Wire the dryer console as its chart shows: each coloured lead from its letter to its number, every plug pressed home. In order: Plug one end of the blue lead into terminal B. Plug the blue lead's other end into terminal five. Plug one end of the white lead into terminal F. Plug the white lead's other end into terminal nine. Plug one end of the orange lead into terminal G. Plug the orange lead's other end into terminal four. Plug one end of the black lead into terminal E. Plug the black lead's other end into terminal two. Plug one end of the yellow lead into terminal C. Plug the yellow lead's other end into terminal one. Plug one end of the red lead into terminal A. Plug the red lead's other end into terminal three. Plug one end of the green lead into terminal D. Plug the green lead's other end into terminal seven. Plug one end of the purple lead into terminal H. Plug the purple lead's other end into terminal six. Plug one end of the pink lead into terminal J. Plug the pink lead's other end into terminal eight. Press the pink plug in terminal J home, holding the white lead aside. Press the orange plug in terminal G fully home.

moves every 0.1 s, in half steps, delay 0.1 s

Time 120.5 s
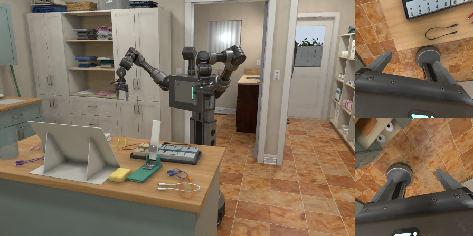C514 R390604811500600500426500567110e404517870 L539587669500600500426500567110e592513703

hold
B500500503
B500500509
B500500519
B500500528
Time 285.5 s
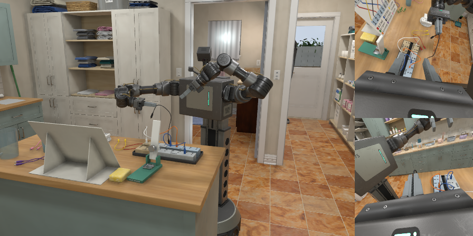C514 R467587682599511487487500401003e405579764 L506567642428567519525500597050e610551622

hold
hold
hold
hold
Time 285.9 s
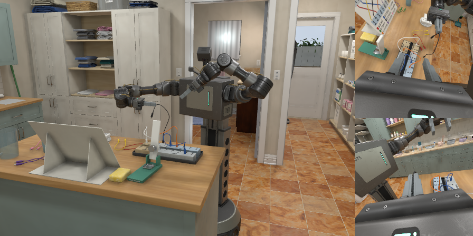C514 R466586682599509487487500401003e405581764 L506567642428567519525500597050e609551622

R500496500 L500500500500500500504
R500494500
R500488500
R501484502
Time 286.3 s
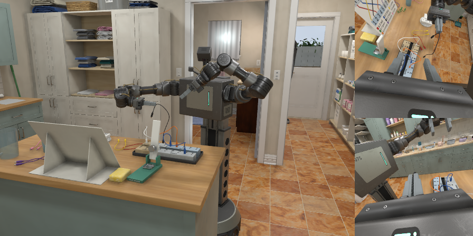C514 R466586682599509487487500401003e405580764 L506567642428567519525500597054e609551622

R501478502
R500474500
R502466499
R502460499
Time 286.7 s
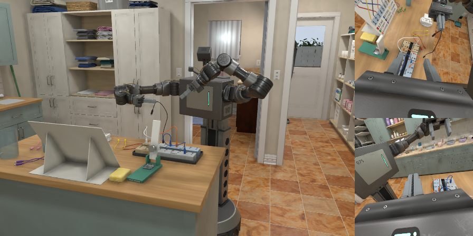C514 R466581682599509487487500401003e405579764 L506567642428567519525500597054e609551622

R502452499
R501444497
R503432497
R504422494499502498500
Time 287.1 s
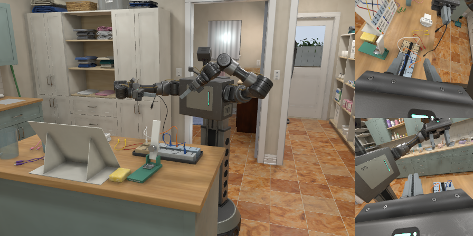C514 R467570681599509487487500401003e405576763 L506567642428567519525500597054e609551622

R505414491499504498500e505468491
R506408489501506497500
R508402483500506496500
R510398478499510494500 L500500500
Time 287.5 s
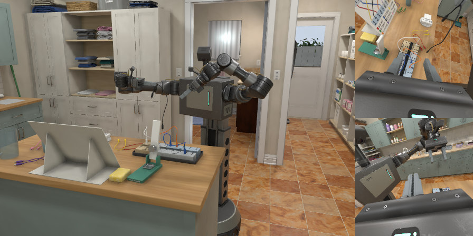C514 R468552679598508484484500401002e406569761 L506567642428567519525500597054e609551622

R514404468499514494500
R517410460499518492500
R520418452495522489500
R523428448494526487500
